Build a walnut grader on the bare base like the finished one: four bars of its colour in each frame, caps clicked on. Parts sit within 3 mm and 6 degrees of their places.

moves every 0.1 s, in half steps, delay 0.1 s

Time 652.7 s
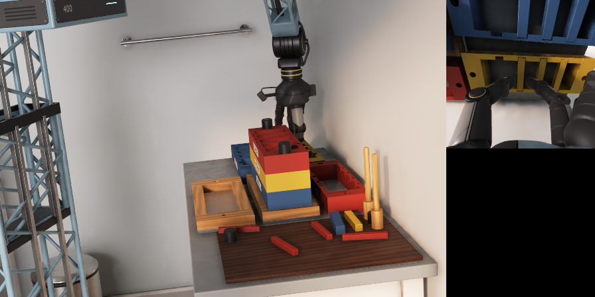C514 R538620732500600504489497599020t500477676i530625657m500520678r470625657e509457668

hold
Rt500490503m500510503
Rt500467507m500533507
Rt500444503m500555503
Rt500445498m500555497
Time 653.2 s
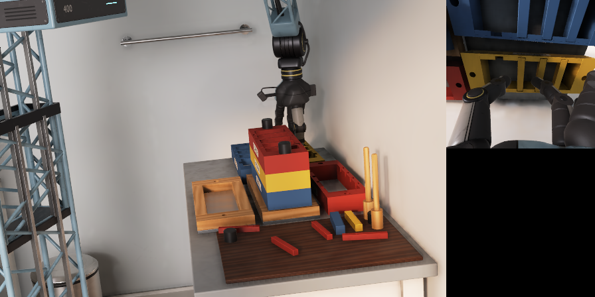C514 R538620732500600504489497599080t500449683i530625657m500552685r470625657e509457668

Rt500457492m500538493
Rt500477494
Rt500489496
hold
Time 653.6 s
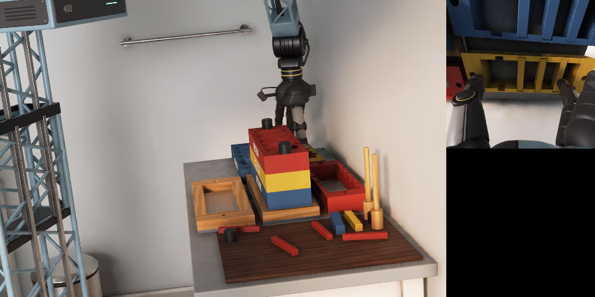C514 R538620732500600504489497599152t500409677i530625657m500589678r470625657e509457668

R500496500t500500499m500499500
R500482500t500504499m500495500
R499460498t500507499m500491500
R500428491t500509500m500490500e489444472
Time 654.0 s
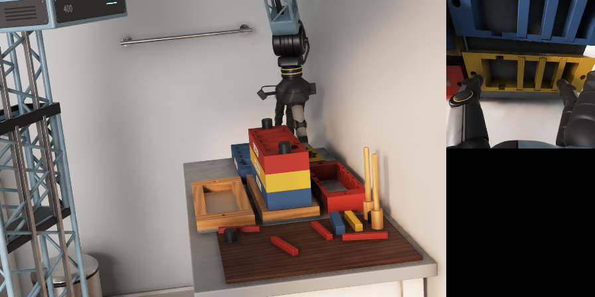C514 R538617732501600504489497599147t500413676i530625657m500584678r470625657e508454667

R500404478t500510500m500490500e482426455
R506402439t500509500m500490500e476422429
R511420403t500508500m500490500e473434409
R514450370t500506500m500489500e472454393
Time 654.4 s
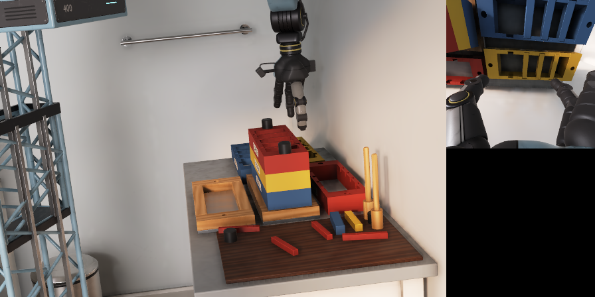C514 R539599722501600503489497599123t500424676i530625657m500571678r470625657e504439655

R516470361t500506500m500489500e470470390
R510480357501504502500t500507499m500489499e468478393
R506482359501510502500t500508499m500489500e462478396
R501480357500516500500t500508499m500489500e459476402
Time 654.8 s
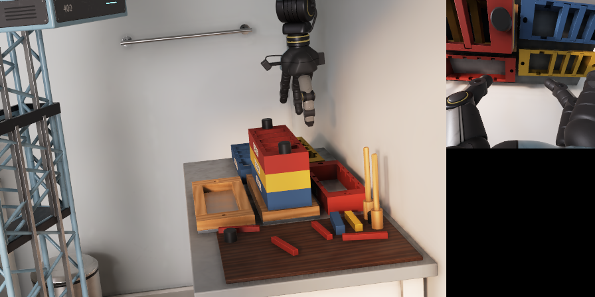C514 R542594694501600504492496600102t500432676i530625657m500557678r470625657e498434634

R499480356500522500500t500508500m500489500
R493480359501526502500t500509500m500489494
R489482359503532501500t500510500m500489489
R486480358502536499500t500510500m500489485e442476413
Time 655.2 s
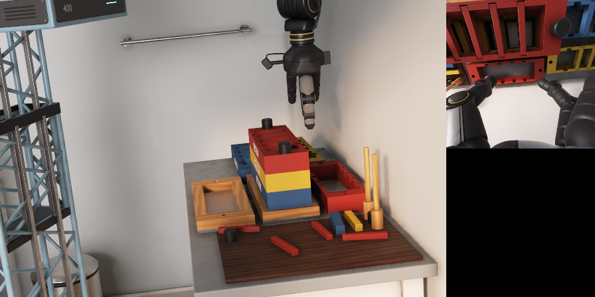C514 R541590666501600505509495599077t500442676i530625657m500542672r470625657e488428616

R481480358502540499500t500509500m500490488
R478480359503542501500t500509496m500491493
R476480360503542501500t500510491m500490497
R471482363502542499500t500511486m500490499
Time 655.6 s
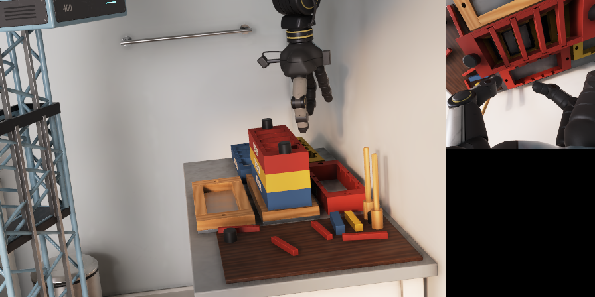C514 R537586638503600507537493593052t500454672i530625657m500529660r470625657e475423599

R468480362502544499500t500511486m500495500e427478433
R462480363502546499500t500510490m500495500e423480433
R457482363504546498500t500508495m500496500
R455482366504544498500t500507499
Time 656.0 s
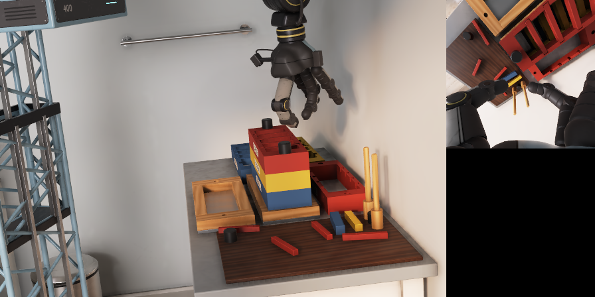C514 R529582607507599507566490574030t500468657i530625657m500521660r470625657e460419586

R449488369502544499500t500506500
R450512375501542497500t500505501
R453544385501540497500t500506500e460526455
R461584406502532499500t500505500e488558457
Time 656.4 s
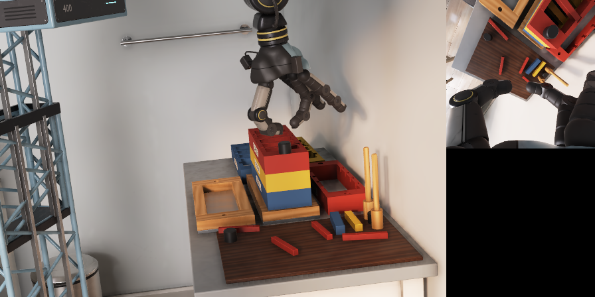C514 R521584585510599506583488555023t500474658i530625657m500520660r470625657e448420576

R471612432500524500500t500500499i500499500m500499500e512580465
R482632458499516498500t500500499i500496503m500498499r500496503
R490638476497510499500t500502500i500501500m500500501r500499500
R494634487t500501500i500500501m500498499r500499501
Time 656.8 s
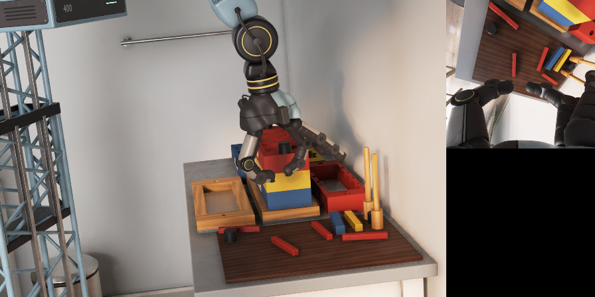C514 R516608574511599506589488543020t500475657i530623658m500519660r470622659e452438570

R498622496t500501501i500502499m500501501r500503498
R500592500499500498500t500502500m500501500
R501560502
R501528502t500501500
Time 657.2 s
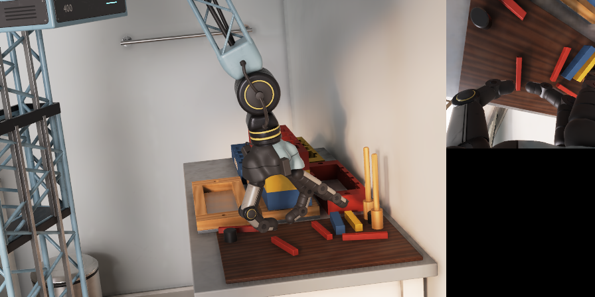C514 R516628573511599506590488542019t500477658i530625657m500520660r470625657e458454569

hold
hold
hold
hold
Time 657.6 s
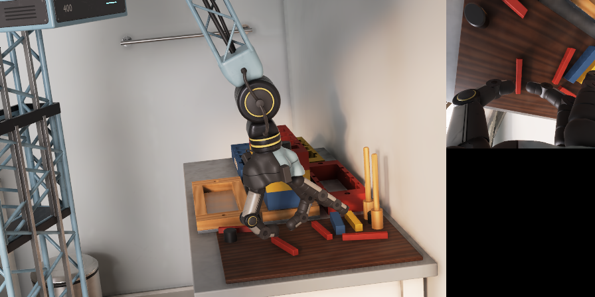C514 R516629573511599505590487542019t500477658i530624657m500520660r470625657e459455570

hold
R500500500
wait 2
R500512500
R500524500
R500534500
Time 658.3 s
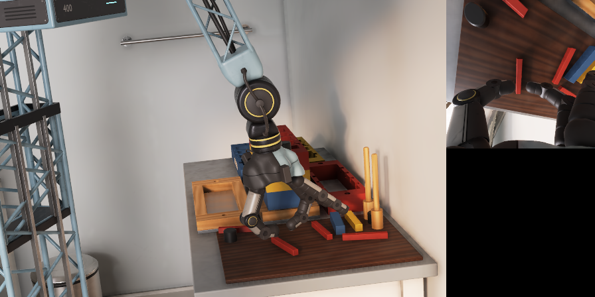C514 R516630573511599505590487543019t500477658i530624657m500520660r470625657e460457570

R500532500
R500520500
hold
hold
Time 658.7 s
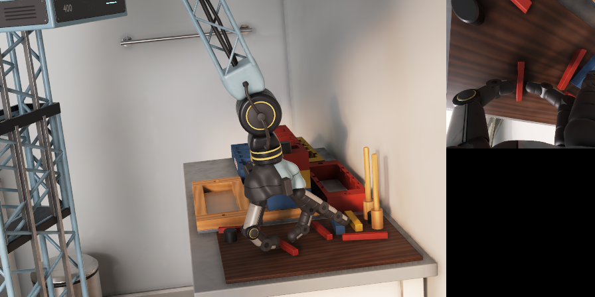C514 R516636573511599506590487543019t500477658i530624657m500520660r470625657e461461570

Rt500502500m500498500
Rt500505500m500495500
hold
Rt500504500m500495500
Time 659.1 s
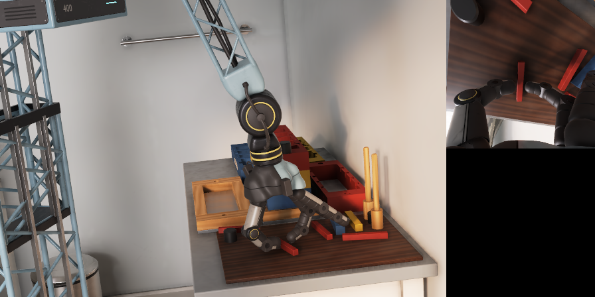C514 R516636573511599505590487543012t500481658i530624657m500516660r470625657e461461570

Rt500503500m500495500
Rt500503500m500495500
Rt500504500m500495500
Rt500501500m500499500
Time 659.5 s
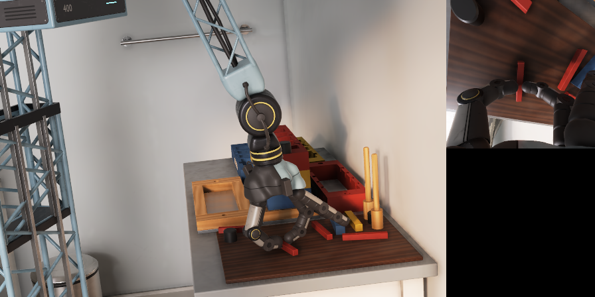C514 R516635573511599505590487543005t500484658i530624657m500512661r470625657e461461570

Rt500500499i500499501m500498498r500498501
Ri500497502r500497503
Ri500496503r500496504
Ri500497503m500498499r500493505
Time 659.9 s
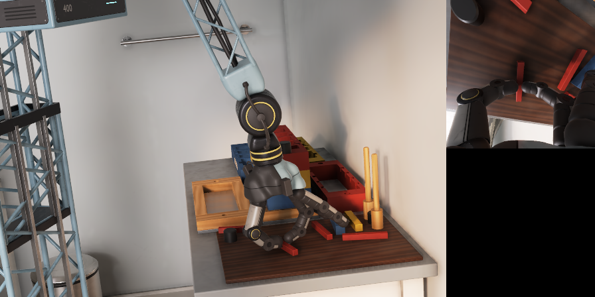C514 R516635573511599505590487543005t500483658i530621660m500512660r470623659e461461570

Ri500495504r500497503
hold
hold
R500496500i500497502
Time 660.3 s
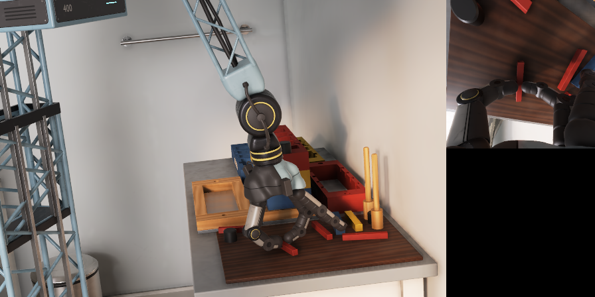C514 R516635573511599505590487543005t500483658i530616664m500512660r470617664e461461570

R500492500
R500476500
R500458500
R500424500
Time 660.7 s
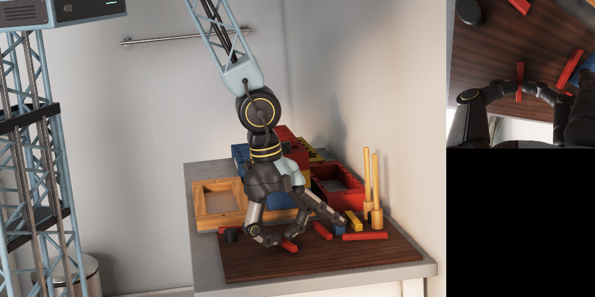C514 R516631573511599505590487543005t500483658i530614665m500511660r470617663e460457570

R500394500e468412498
R504368503500498500500e455394500
R507358505500496500500e447392501
R514356511501494502500e445396505
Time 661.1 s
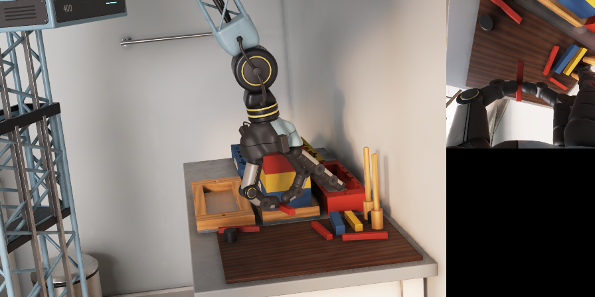C514 R517607574512599505589487544005t500483658i530614665m500511660r470617663e453437571

R522360518501490502500e447408506
R544376534503480501500
R565402555502470499500
R584454577502460499500
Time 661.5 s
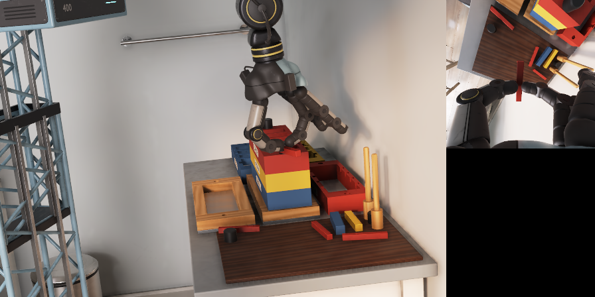C514 R524583580511599506583487554005t500483658i530614665m500511660r470618663e446422574

R595502594502452499500
R593534608503448501500
R585536614502446499500e573568522
R571534623501446497500e569562527
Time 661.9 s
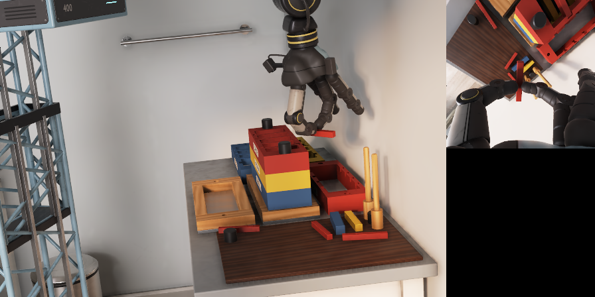C514 R542586601508599511559486579005t500483658i530614665m500511660r470618663e459432578

R560534627501446497500e567558532
R551534631501446497500e569554540
R541534634502446499500
R527536636502448499500
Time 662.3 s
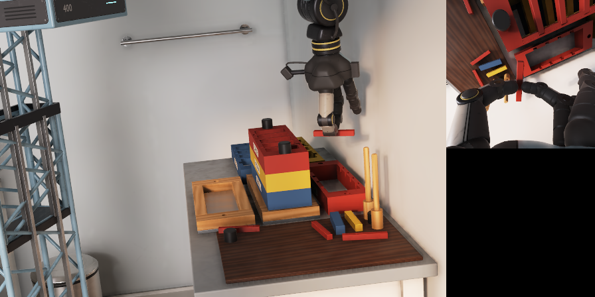C514 R552593627504599514525485596005t500483658i530614665m500511660r470618663e472443585

R515540635504452498500
R507566619504458498500e556562546
R502594595502466499500e555584544
R500616560500478500500e544594536
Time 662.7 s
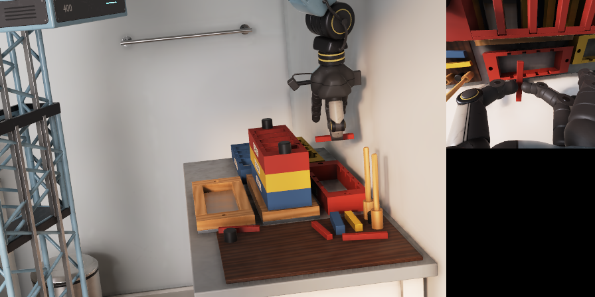C514 R554605651499599516496484599005t500483658i530614665m500511660r470618663e484456595

R501614533499488498500e535590530
R499592512501496497500
R499560503
R499530498
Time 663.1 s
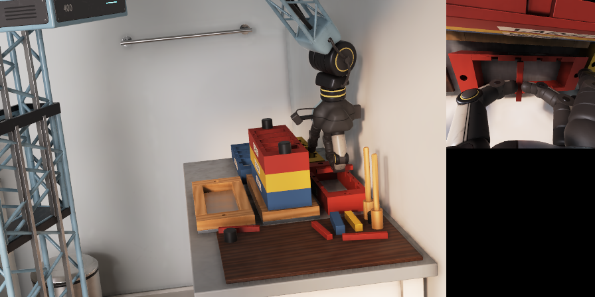C514 R554624655499599516490484598005t500483658i530614665m500511660r470618663e489471600

hold
hold
hold
hold
